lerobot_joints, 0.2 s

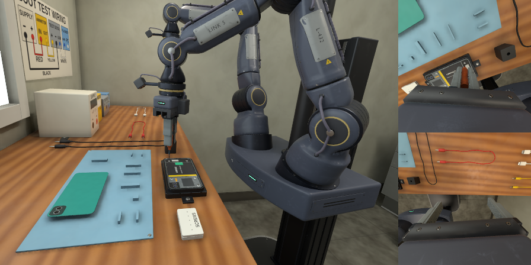R joints -5 -1 -13 91 -20 88 -8, 362 -361 1069, 0 0 -100, 0 -100 0, 110. L joints -59 43 -43 96 11 58 162, 432 21 901, 0 0 -100, -58 -81 0, 14. Torso joints 437. Camera 550 571 1085, -33 -90 -27, -94 32 7
{"right_j1.pos": -5.1, "right_j2.pos": -1.4, "right_j3.pos": -13.1, "right_j4.pos": 90.7, "right_j5.pos": -20.2, "right_j6.pos": 87.9, "right_j7.pos": -7.7, "right_grip.pos": 100, "left_j1.pos": -59.5, "left_j2.pos": 42.9, "left_j3.pos": -42.5, "left_j4.pos": 96.4, "left_j5.pos": 10.6, "left_j6.pos": 58.2, "left_j7.pos": 161.8, "left_grip.pos": 12, "t1.pos": 436.8}

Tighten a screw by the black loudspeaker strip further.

{"right_j1.pos": -5.1, "right_j2.pos": -1.4, "right_j3.pos": -13.1, "right_j4.pos": 90.7, "right_j5.pos": -20.2, "right_j6.pos": 87.9, "right_j7.pos": -7.8, "right_grip.pos": 100, "left_j1.pos": -59.3, "left_j2.pos": 43.1, "left_j3.pos": -42.4, "left_j4.pos": 96.3, "left_j5.pos": 10.6, "left_j6.pos": 58.1, "left_j7.pos": 161.8, "left_grip.pos": 0, "t1.pos": 436.7}
